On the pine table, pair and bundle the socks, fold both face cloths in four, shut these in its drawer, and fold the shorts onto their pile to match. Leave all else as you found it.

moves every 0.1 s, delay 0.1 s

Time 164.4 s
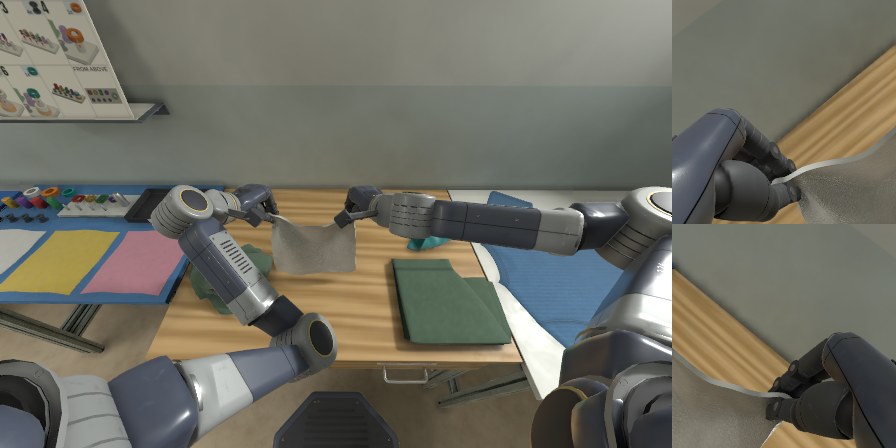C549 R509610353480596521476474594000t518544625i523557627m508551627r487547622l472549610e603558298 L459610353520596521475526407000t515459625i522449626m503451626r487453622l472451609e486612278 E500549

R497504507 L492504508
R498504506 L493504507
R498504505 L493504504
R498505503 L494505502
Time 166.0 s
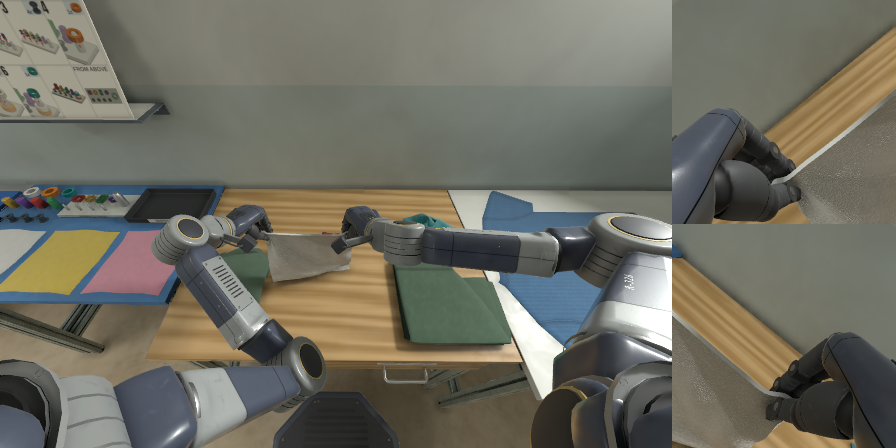C549 R508623347480596521476474593000t518544625i523557627m508551627r487547622l472549610e602569298 L454623347520596521475526407000t515459625i522449626m503451626r487453622l472451609e481620269 E500549

R500511486 L500511487
R500511486 L499511486499501500500
R499511486 L499511485
R499511486499500500500e500507498 L500512485499500500500
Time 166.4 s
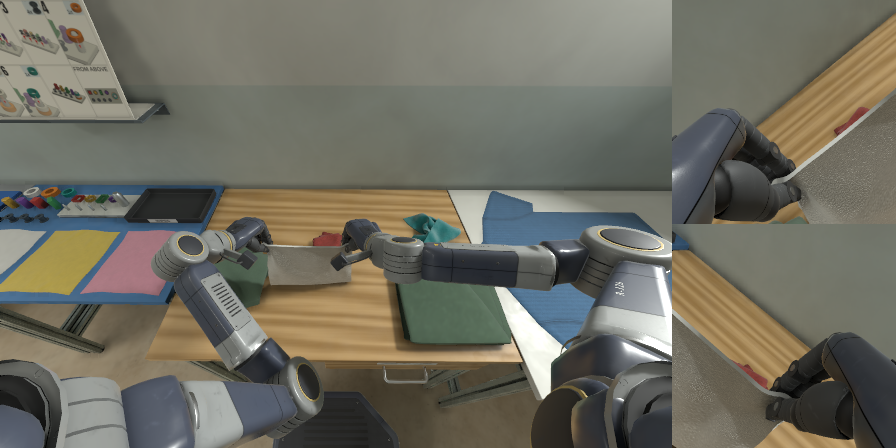C549 R508629341480596520476475594000t518544625i523557627m508551627r487547622l472549610e602574296 L454628342519596520474525407000t515459625i522449626m503451626r487453622l472451609e480623261 E500549

R500512485 L500512486
R500512485 L500512485
R499512485 L500512485499500500500e498504479
R499513484499499499500 L499513484e502501482
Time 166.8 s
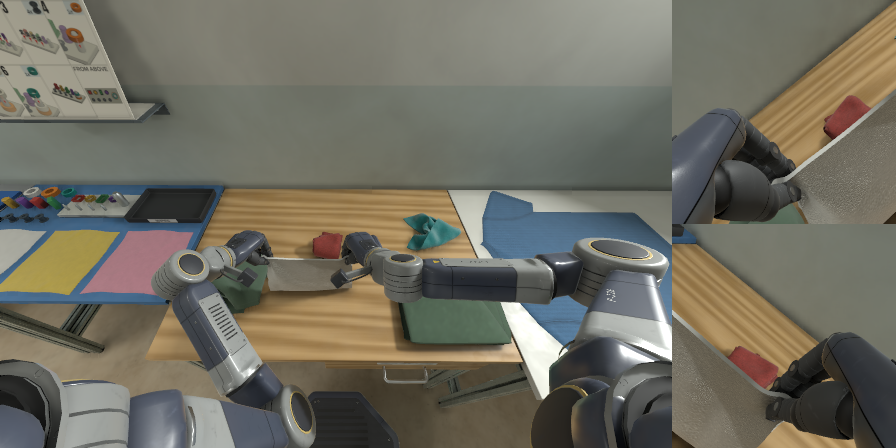C549 R508634335480596520476476594000t518544625i523557627m508551627r487547622l472549610e603579295 L454634336519596519475524406000t515459625i522449626m503451626r487453622l472451609e477627251 E500549

R500513484 L499513484
R500513484 L500513484
R500514483499500500500 L500513484499500500500
R499514483e499510496 L500514483
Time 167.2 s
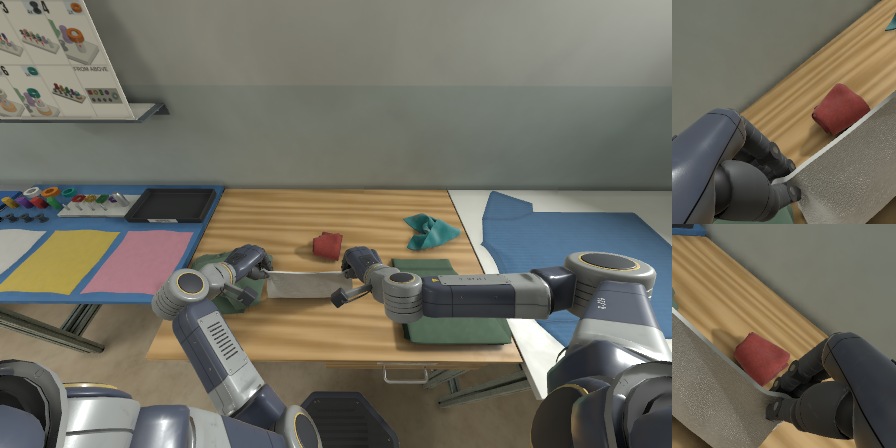C549 R508641328481596518475477594000t518544625i523557627m508551627r487547622l472549610e603586291 L454640328519596518475523406000t515459625i522449626m503451626r487453622l472451609e482625243 E500549

R499514483e498510496 L499514483499501501500
R499514483e498511495 L499514483
R500514483499500499500 L499515482499500500500e520486497
R500515482 L499516481e524483503
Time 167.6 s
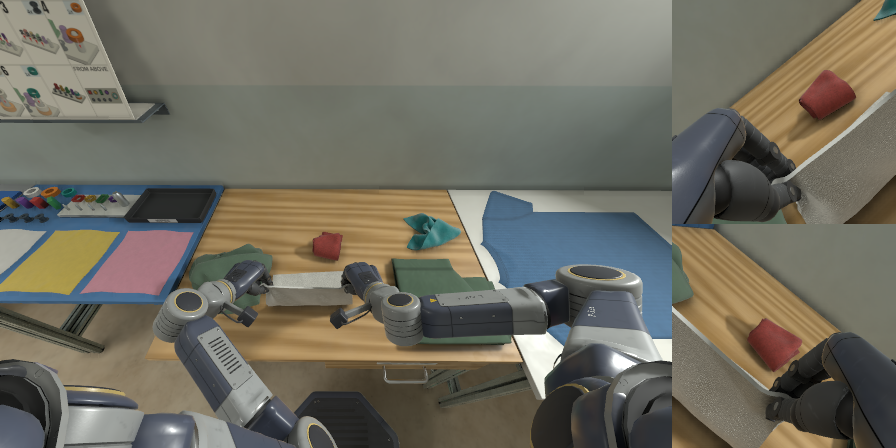C549 R508647321481597518475478594000t518544625i523557627m508551627r487547622l472549610e602589290 L454646322519597517474522406000t515459625i522449626m503451626r487453622l472451609e488622240 E500549

R499515482 L500515482499500500500e522483506
R499514484 L500514484e518486507
R500511487499500500500 L499510487e511490505
R500507491 L499507491499500500500e505496501
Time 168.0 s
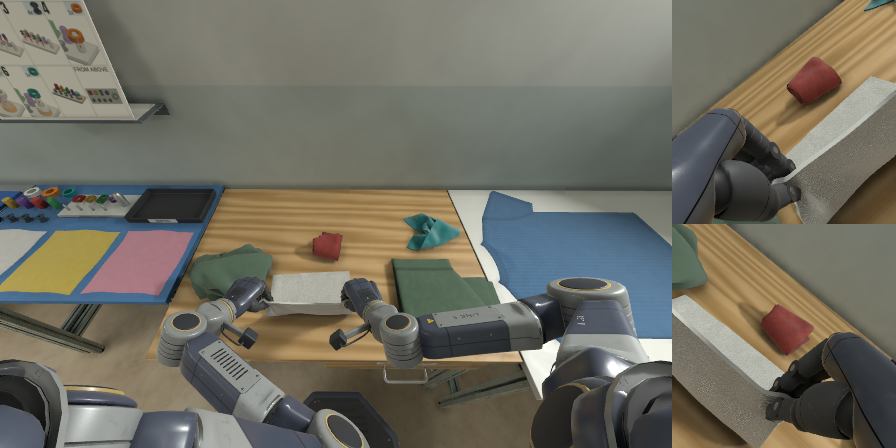C549 R508654314481597516475479594000t518544625i523557627m508551627r487547622l472549610e601595287 L454653314519597517474521406000t515459625i522449626m503451626r487453622l472451609e498613242 E500549

R499503495
hold
hold
hold
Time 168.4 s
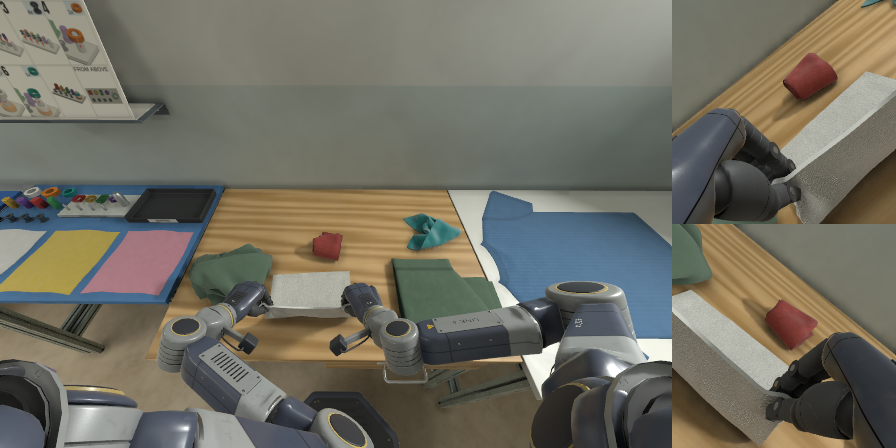C549 R508655313481597516475480595000t518544625i523557627m508551627r487547622l472549610e601595286 L454654313519597516474520405000t515459625i522449626m503451626r487453622l472451609e499613242 E500549

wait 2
R500499502499500499500 L499500500498500500500
R500500505497500499500 L499500502497500501500
R499501509494500499500 L499500506495499501500
R499500512492499499500 L499500509492498500500
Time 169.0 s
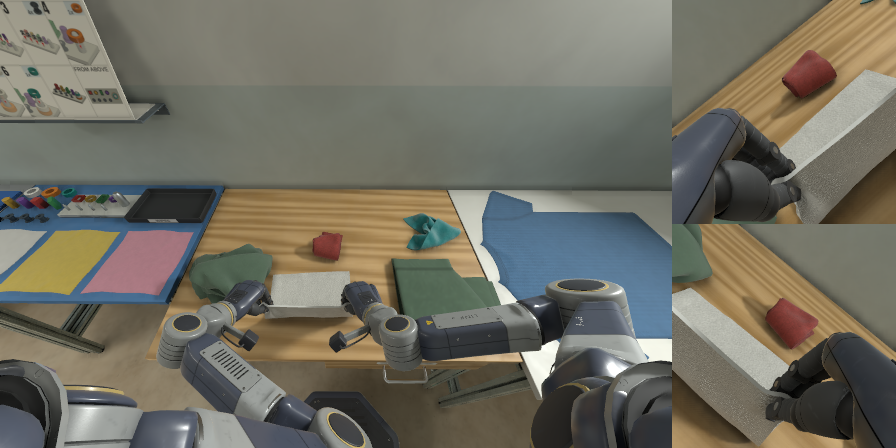C549 R508655314482597514474482595000t518544625i523557627m508551627r487547622l472549610e601594287 L454654314518597513474518405000t515459625i522449626m503451626r487453622l472451609e498614242 E500549

R498499514492499499500 L499500511491498501500
R498499515491499499500 L499500512491498501500
R498499515491499499500 L499500512491498501500
R499500515491499499500 L499500512491498501500
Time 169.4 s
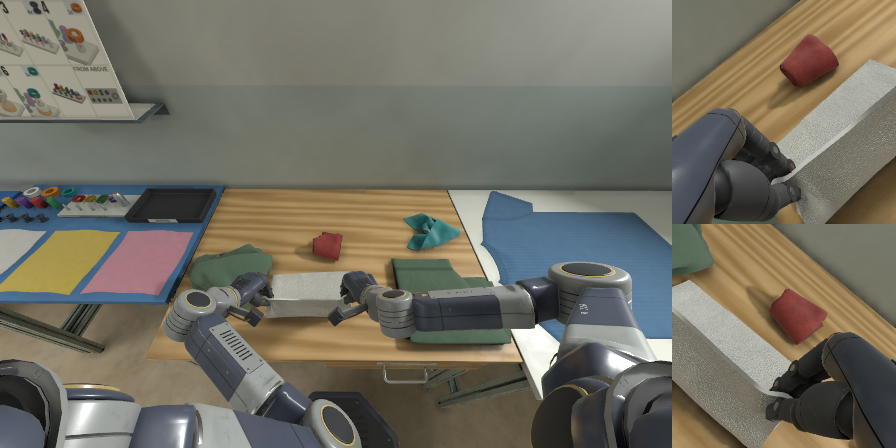C549 R507655320484599499473497596000t518544625i523557627m508551627r487547622l472549610e600587294 L454655319517599499478503403000t515459625i522449626m503451626r487453622l472451609e492619247 E500549

R499501515491499499500e493479516 L499501512492498501500
R499501515491500498500 L499502513492498501500
R499503515491501498500 L500504515491498500500
R499505516491501499500 L499506516491498500500
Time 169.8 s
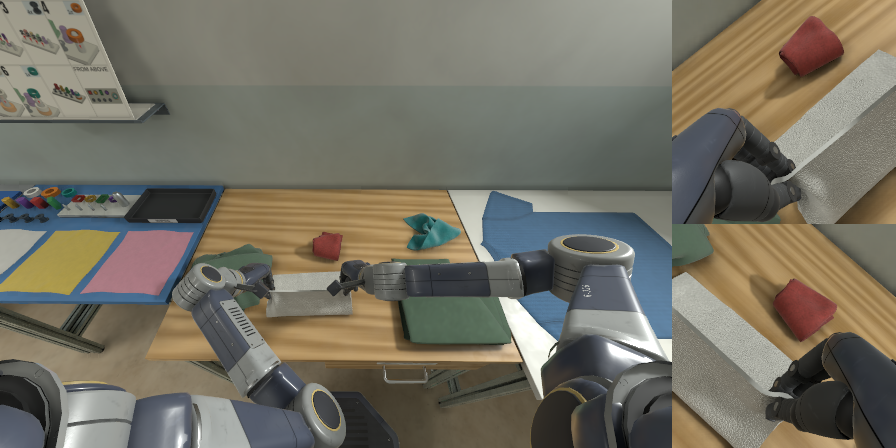C549 R507656326486598486472509596000t518544625i523557627m508551627r487547622l472549610e597580299 L453655323515598487480491402000t515459625i522449626m503451626r487453622l472451609e488621252 E500549

R499507516491501499500 L499507516491499501500
R499508516491502499500 L499508516491499501500
R499509515491502498500 L499509515491499501500
R499509515491501498500e485496510 L499509515492499501500
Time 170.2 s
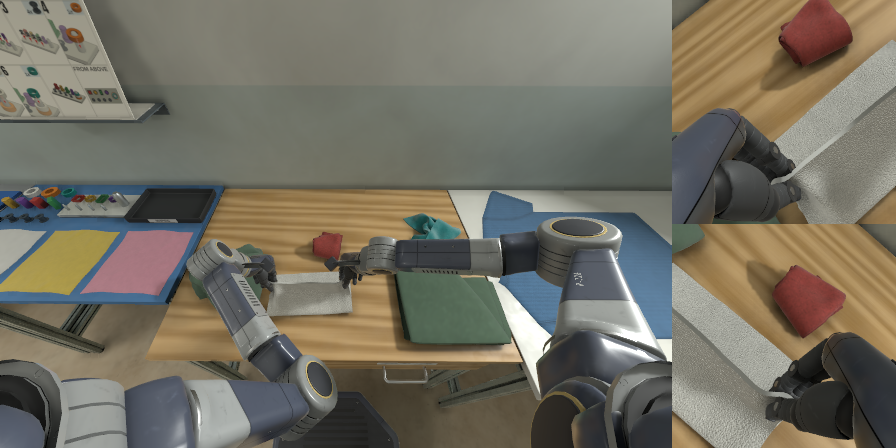C549 R507659333487595473474524594000t518544625i523557627m508551627r487547622l472549610e592576304 L453659330515595473483476405000t515459625i522449626m503451626r487453622l472451609e486620263 E500549

R499509514492501499500e486500508 L499509514492498500500
R499509513492502500500e487504506 L500510513493498500500
R499510511492502499500 L500510513493498501500
R500511511493502499500 L499510512493499501500
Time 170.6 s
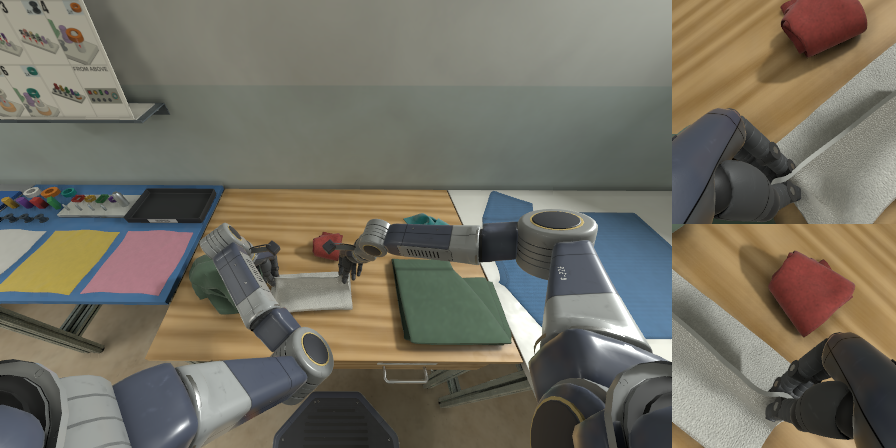C549 R506663339488591460477537590000t518544625i523557627m508551627r487547622l472549610e586576307 L453663337515591461485463408000t515459625i522449626m503451626r487453622l472451609e484616273 E500549

R500512511494502500500 L499512511494499500500
R499513511494502500500 L499513511494498500500
R500513510494501499500 L499512510494498500500
R500512508494501499500 L499512509494498500500
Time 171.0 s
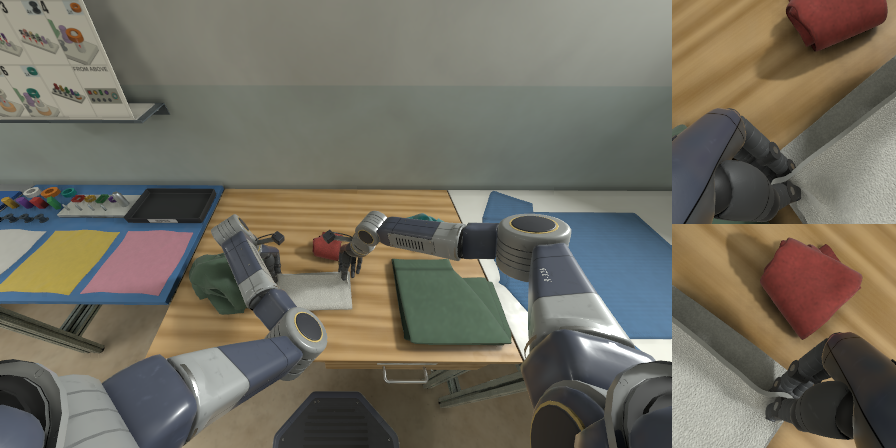C549 R506669344488586451480546586000t518544625i523557627m508551627r487547622l472549610e580581308 L453668342516586452487453413000t515459625i522449626m503451626r487453622l472451609e481613281 E500549

R500509506495501499500 L500510506496499500500
R500506503497501500500 L500506503498499500500
R500503500 L500502501499499500500
hold
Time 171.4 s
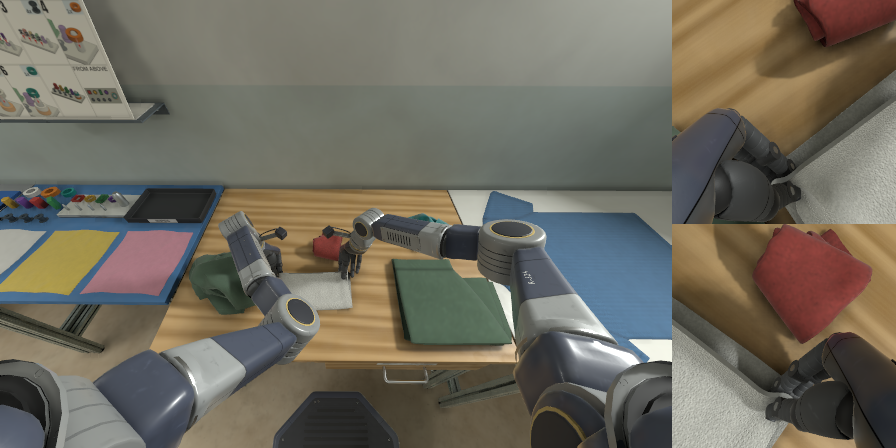C549 R506673347487582444481553583000t518544625i523557627m508551627r487547622l472549610e575585308 L452673345518582446489447416000t515459625i522449626m503451626r487453622l472451609e478611285 E500549

hold
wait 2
R500499500
hold
hold
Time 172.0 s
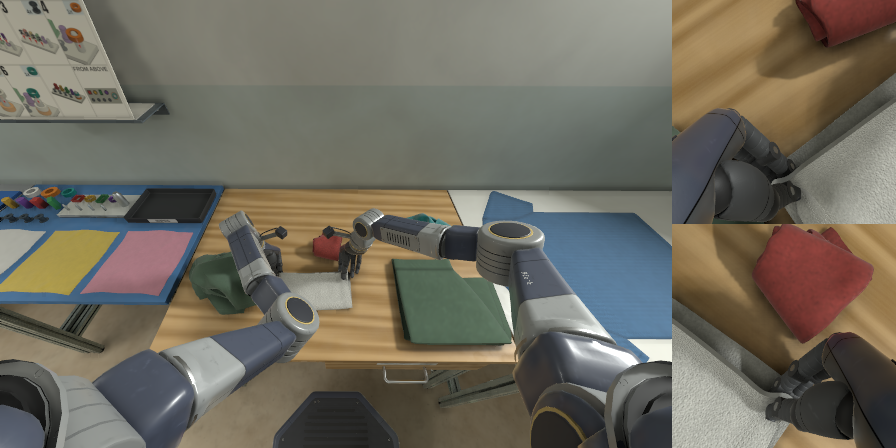C549 R506673347487582445481553583000t518544625i523557627m508551627r487547622l472549610e574585309 L452673345517582446489447416000t515459625i522449626m503451626r487453622l472451609e478611286 E500549

R501499499
hold
hold
hold
Rt502535483i496479491m497488494r500502500l500502500 Lt504468483i497519491m502509495r500498500l500499500
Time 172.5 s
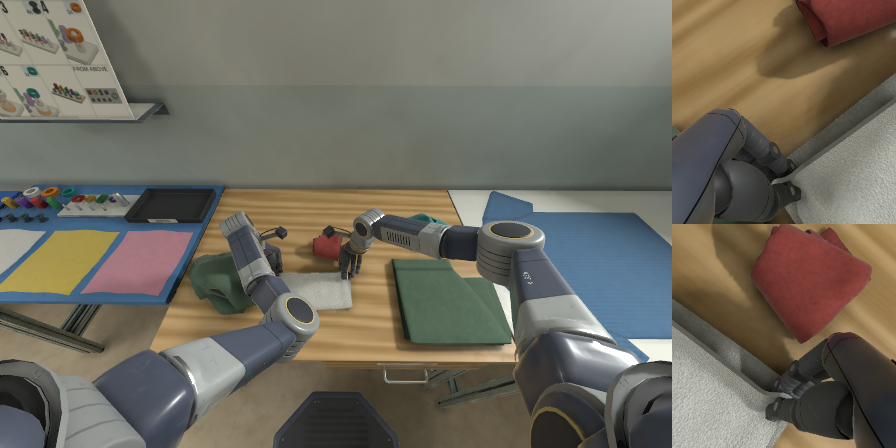C549 R506673347487582445481553583000t518544625i523557627m508551627r487547622l472549610e575585309 L452673345517582446489447416000t515459625i522449626m503451626r487453622l472451609e478611286 E500549

R500499500t499515493i498493497m496500498r500507500l499508501 Lt502485493i498505497m501498498r500493500l499493501
Rt497490499i496505498m496511498r499517500l499514500 Lt500506498i499490499m500489500r499483500l499483501
Rt497486499i494511499m499514498r500514500l500516500 Lt500515500i499485500m499485500r500486500l500483500
R500499499t499480499i497512499m499514499r501508499l501510499 Lt500518501i499485499m500483500r501492499l501488499
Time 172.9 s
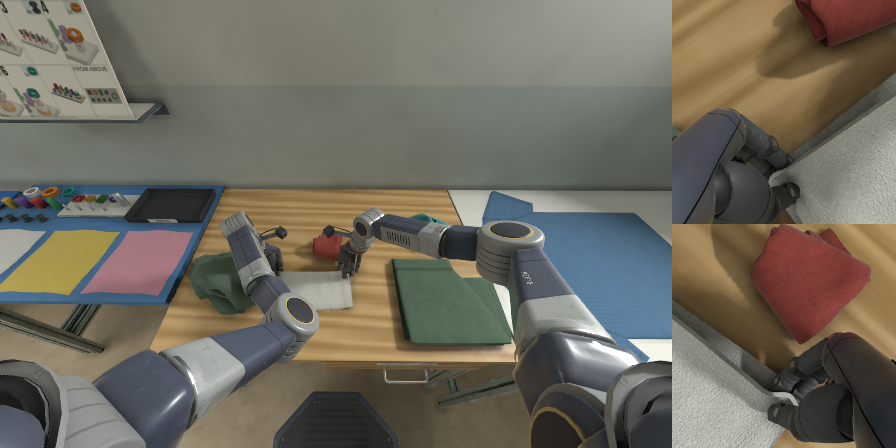C549 R506673348487582444481553583001t516542624i523559626m505557625r487558622l471559610e574585309 L452673345517582446489447416001t515459623i521443626m504445625r487442622l471440610e478611286 E500549

Ri498508500r501507500l501507499 L500499500i500491500m500490500r501493500l502492499
Rt500494500i499503500l501504499 Lt500504500i500498500m500497500r500495500l501497500
Ri500499500 Lt500499500l500499500
Rt500501501r500501500
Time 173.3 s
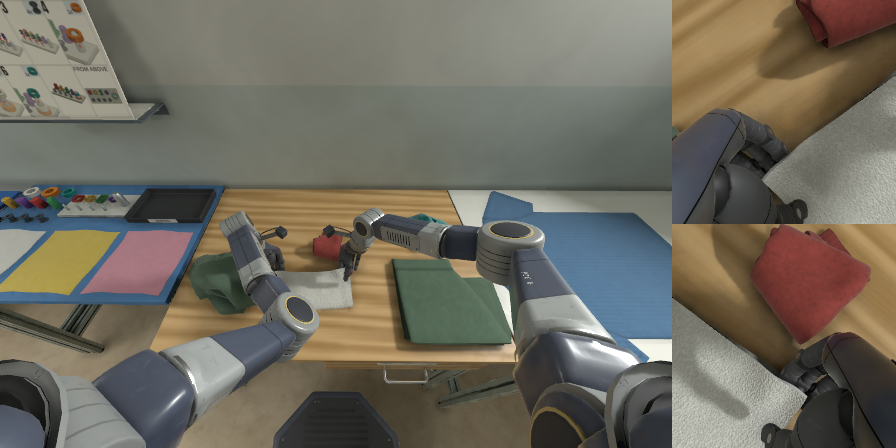C549 R506673348487582445481553583027t515526624i521568625m504567624r488567622l473569609e575585309 L452673345517582446489447416027t515474624i521433625m504433625r488433622l473430609e478611286 E500549

R501499501m499501501 L499499500
Rt500501500 L498499501
R501499501 L498499502
R501499502m500501501 L499499502
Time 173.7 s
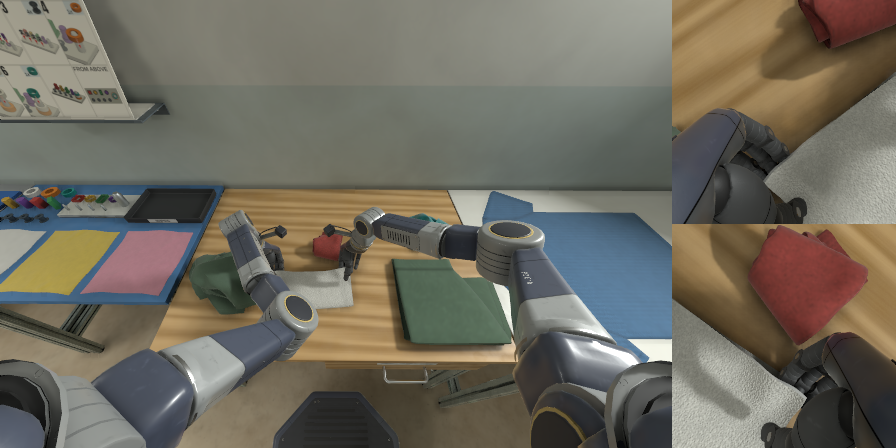C549 R507673348487582445481553583025t515527625i521567625m503567625r488567622l473569609e574585309 L452673346518582446489447416025t515473624i521433625m504433625r487433622l473431609e477611286 E500549

R501498502 L499498501
L499498500
R501499500m501501500 L499499500
R501499500
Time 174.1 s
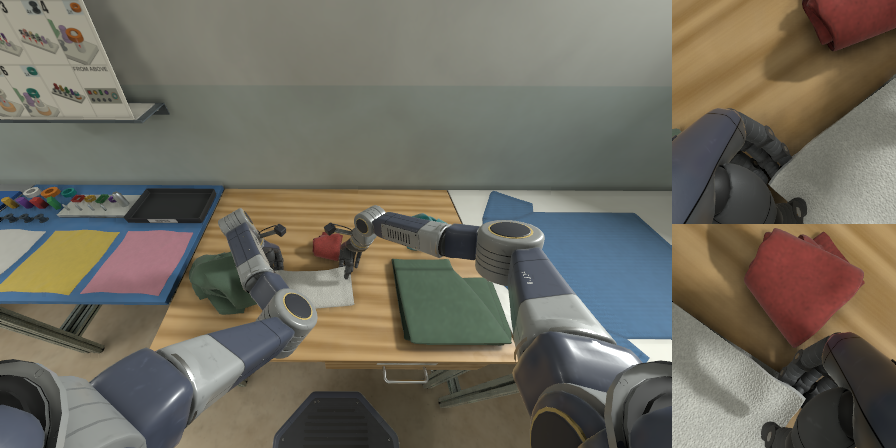C549 R507673349487582445481553583025t515527624i521567625m503567626r488567622l473569609e574585309 L451672347517582446489447416025t515473624i521433625m504433625r487433622l473431609e477611287 E500549

hold
Rm500499500
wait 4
R500499498
hold
hold
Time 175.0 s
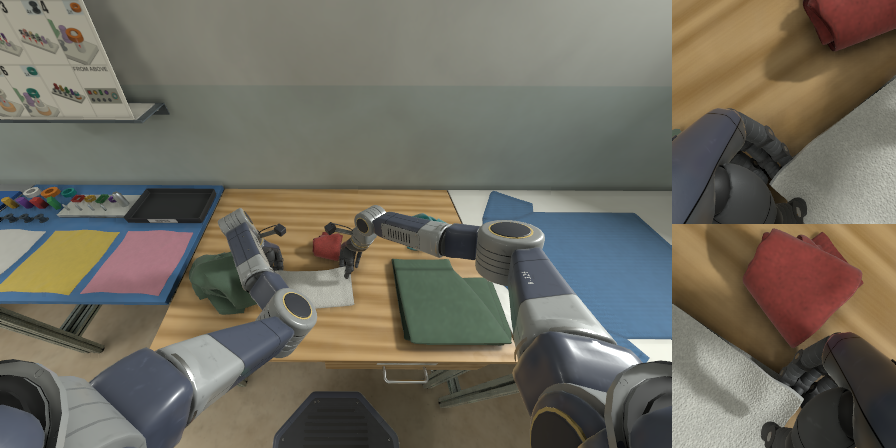C549 R507672349487582444481553583025t515527624i521567625m504567626r488567622l473569609e574585309 L451672347517582446489447416025t515473624i521433625m504433625r487433622l473431609e477610287 E500549

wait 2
R500500501t500496500i500504500m500504500r500504500l500504500 L499499502t500504500i500496500m500496500r500496500l500496500
R501499504t500492500i500508500m500508500r500508500l500508500 L498499504t500508500i500493500m500493500r500492500l500492500
R503497507t500493500i500507500e494497504 L496497507
R504496509 L495496510m500496500
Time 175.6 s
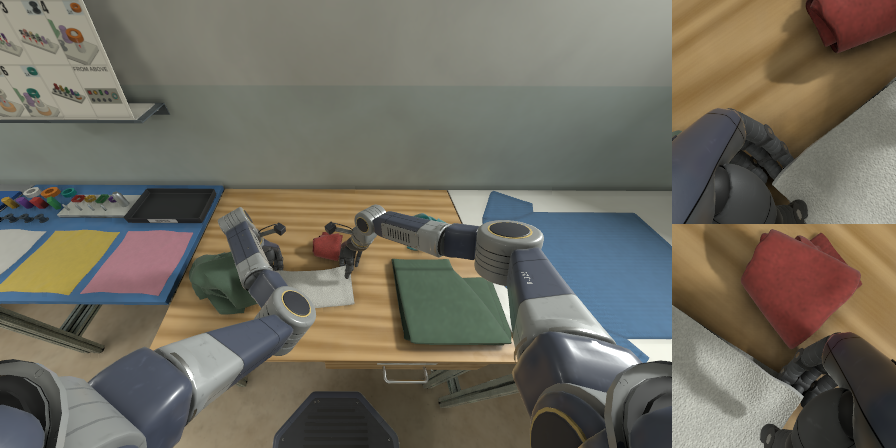C549 R508672351487582445481553583032t515523624i521570625m504570625r488571622l473573609e574585309 L451672348517582446489447416032t515476625i521430626m504429625r487429622l473427609e476610288 E500549

R506494510m500503500 L494494510
R506492509m500501500 L493492508
R507490506502500500500 L493490505501501500500
R507487502504499500500m500499500 L493488501503502500500
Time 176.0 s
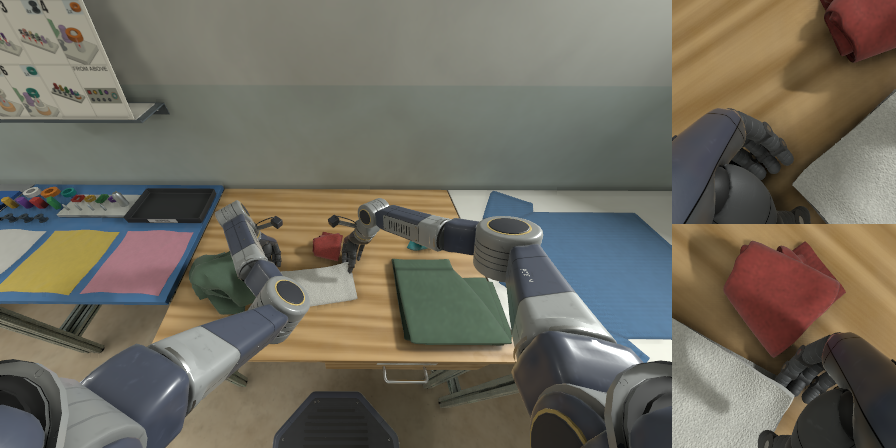C549 R510670355488582444481553583040t515519624i521574625m504575625r488575622l473577609e573583310 L448670352517582446489447416040t515481624i521426626m504426625r487425622l473423609e473607292 E500549

R508480500508497500500 L493481499508503501500e507499497
R508473498512495500500 L493475497513504501500e512501493
R510469497513495501500 L492471496514505500500
R509469496513495501500 L491470496513506500500
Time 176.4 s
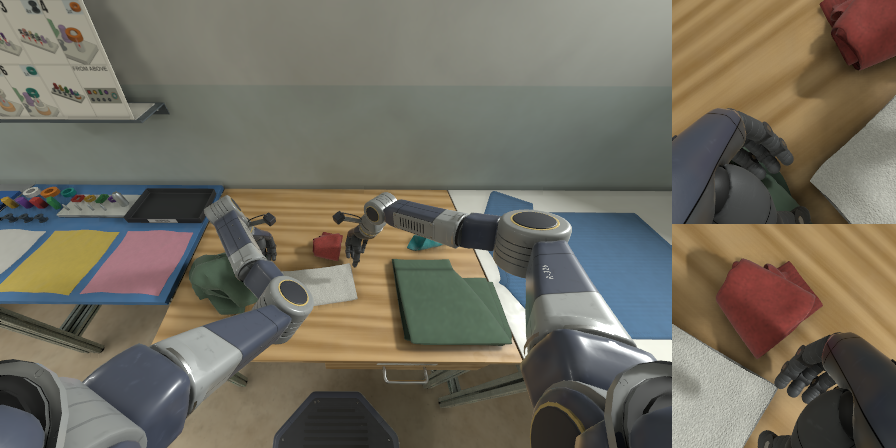C549 R513662356490588454478543588040t515519624i521574625m504574625r488575622l473577609e582578308 L445662353515588455486457411040t515481624i521426626m504426625r487425622l473423609e476607291 E500549

R507477496512493500500e520483493 L491474496513506501500
R505486497511491500500e514490494 L491478496512505501500
R504492496509489501500e513494493 L490481495510505500500
R503495492508488501500e511499493 L490483493508505501500
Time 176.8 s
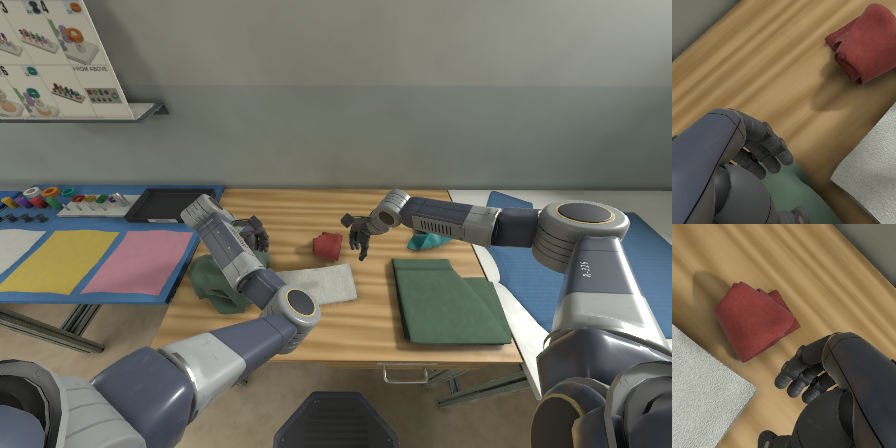C549 R517652356493595471468525591040t515519624i521574625m504574625r488575622l473577609e592570305 L441651353510596473478476406040t515481624i521426626m504426625r487425622l473423609e478609288 E500549

R503496489507487500500e512498492 L489485490508505501500
R503497486507487500500 L490485488509505501500
R503497484507487500500 L489485486509505501500
R502497481507487500500 L489487484508506501500
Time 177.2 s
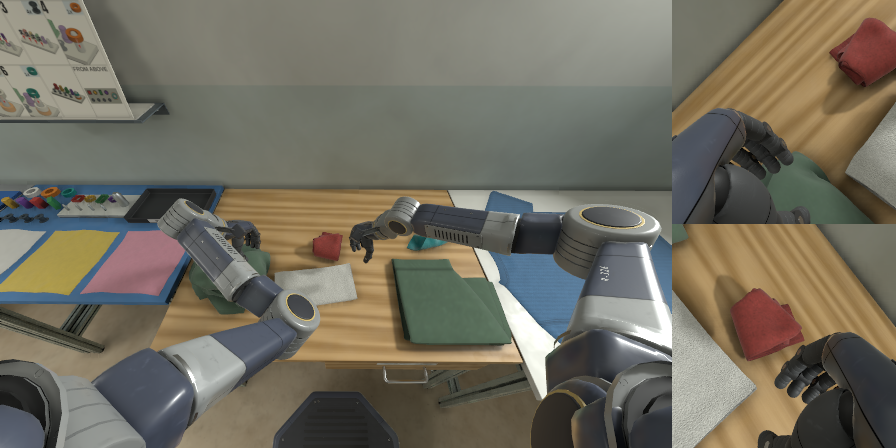C549 R519650351497598483448513584040t515519624i521574625m504574625r488575622l473577609e599569300 L436643349506599487470490405040t515481624i521426626m504426625r487425622l473423609e478611286 E500549

R501498479507487500500 L489489483508505501500
R501499477507487500500 L488490482508505501500e497504497
R501499477507488500500 L488492480508505501500e497504497
R501499477506489500500 L489494481507505501500
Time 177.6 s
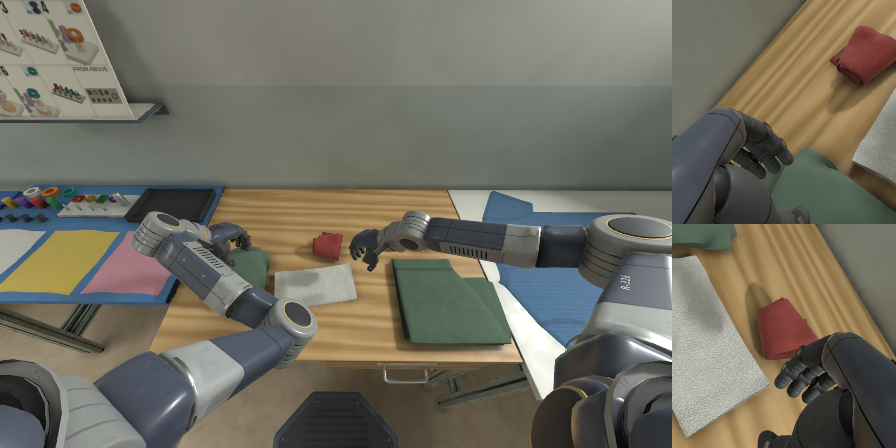C549 R520650344499600492434505575040t515519624i521574625m504574625r488575622l473577609e604569296 L431639343504600498463500407040t515481624i521426626m504426625r487425622l473423609e477613284 E500549

R500499481504491500500 L492496485506504500500
R499499487503494500500 L494498489504502500500
R499500493
hold
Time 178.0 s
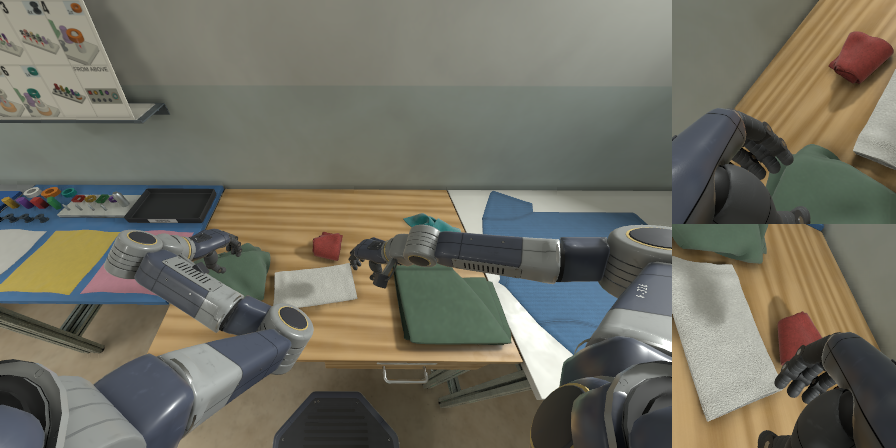C549 R520649337500600500424500565040t515519624i521574625m504574625r488575622l473577609e608569292 L427637337503600508458508410040t515481624i521426626m504426625r487425622l473423609e475616282 E500549

hold
hold
R494500499500497500500t500496500i500504500m500504500r500504500l500504500e494493508
R487501499500494500500t500488500i500512500m500513500r500512500l500512500e489493513
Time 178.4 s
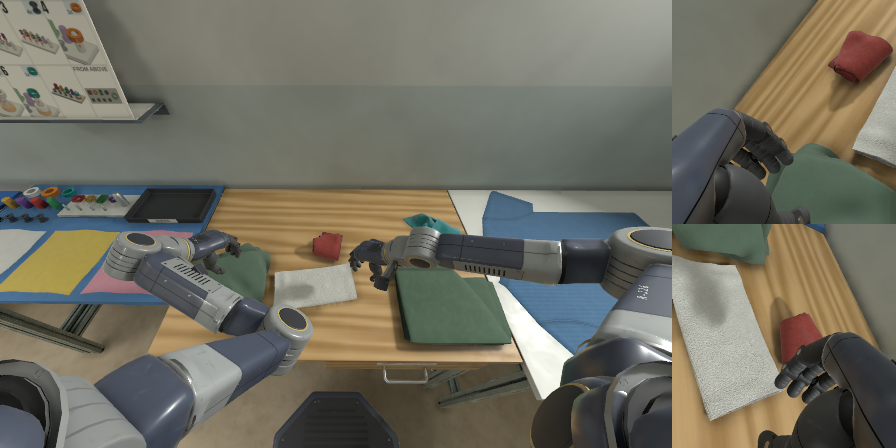C549 R520650336500600500424500565040t515519624i521574625m504574625r488575622l473577609e608570292 L427637336503600507458508410040t515481624i521426626m504426625r487425622l473423609e475616282 E500549

R479503500500491500500t500486500i500514500m500514500r500514500l500514500e484496517
R473506500500487501500e478496521 L499500499
R470507500501485501500e474497522
R470507501501485501500
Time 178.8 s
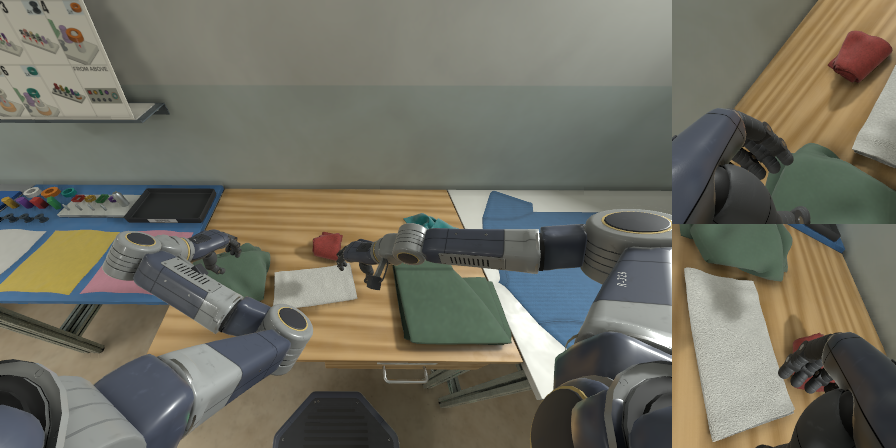C549 R511651336499600500415500553067t515506624i521588625m504588625r488589622l472591608e601567299 L427637336503600507458508410040t515481624i521426626m504426625r487425622l473423609e475616282 E500549

R472508500500485501500m500501500
R474509500500485501500
R476509500501485501500
R479509500501484501500
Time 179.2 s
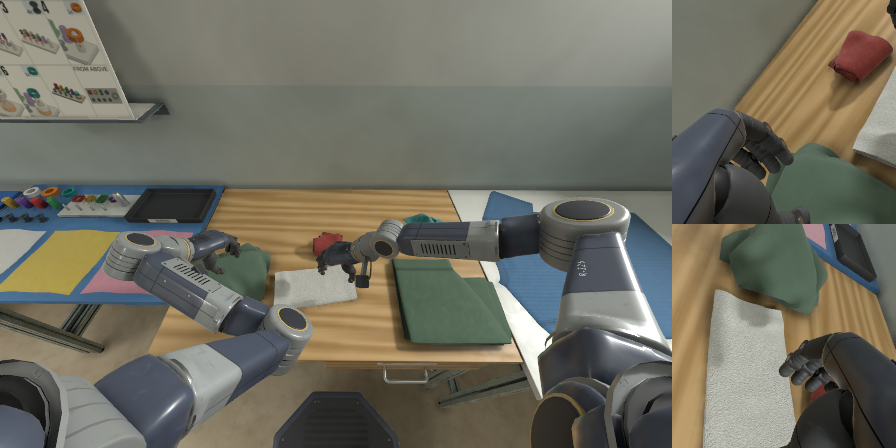C549 R499655337498600500405499532070t515504624i521589625m504589625r488590622l472592608e590570306 L427637336503600507458508410040t515481624i521426626m504426625r487425622l473423609e475616282 E500549

R481510500501484501500
R483511499501485501500e482522502
R485511500501486501500e481519502
R487512500500487501500e481518501
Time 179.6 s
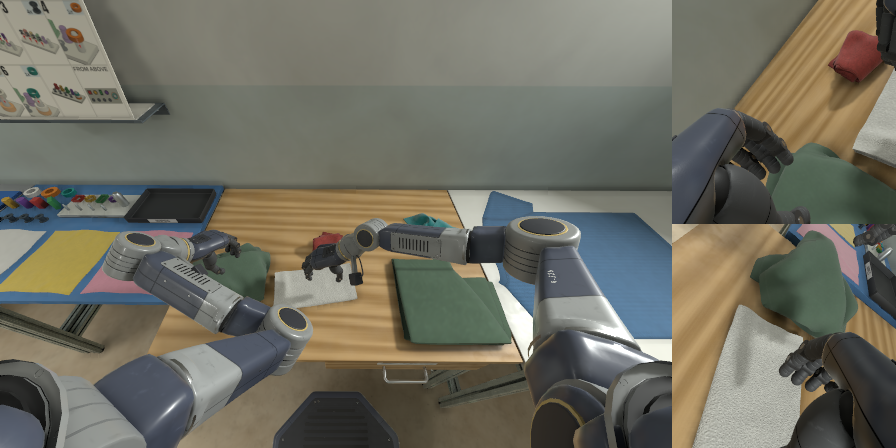C549 R490660337497600500400497508070t515504624i521589625m504589625r488590622l472592608e583581307 L427637336503600507458508410040t515481624i521426626m504426625r487425622l473423609e475616282 E500549

R489513500500490500500e481516501
R490514500501493500500e483514500
R492515500501494500500
R494514500500494500500
